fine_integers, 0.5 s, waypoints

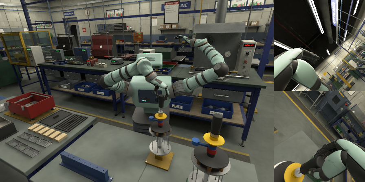R 453 104 444, -1 0 -100, 26 97 0, 24, tips 13 20 104, 20 56 105, 5 58 105. L -153 210 660, -38 -78 -50, 25 43 -87, 81, tips 13 10 103, 18 -89 104, 3 -90 105. Base. Camera 1229 134 812, -90 -19 -39, -19 98 -4
45330,10418,44382,-4119,-31041,-25,2399,1257,2033,10409,2009,5634,10519,499,5750,10479,-15301,20978,66038,-6210,-24746,14451,8060,1277,1032,10332,1777,-8904,10426,344,-8953,10525,0,0,0

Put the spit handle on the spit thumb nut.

45490,10208,44310,-4133,-31024,-33,907,1361,3634,9976,1898,4892,10320,492,4900,10187,-15221,20921,66051,-6199,-24752,14423,8060,1268,1031,10332,1784,-8903,10426,344,-8953,10525,7,-15,-2
